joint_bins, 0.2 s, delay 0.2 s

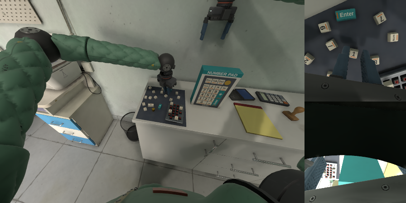R joints 131 57 -114 98 -68 98 -142, 741 -406 326, 0 0 -100, 0 -100 0, 110. L joints 101 17 -102 110 -91 69 -139, 652 -166 44, 12 -17 -98, -80 -60 0, 21. Torso joints 463. Camera 143 -13 465, 71 -7 -70, -11 -99 0

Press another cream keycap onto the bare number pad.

128 128 128 128 128 128 128 255 127 128 127 128 127 127 128 49 128
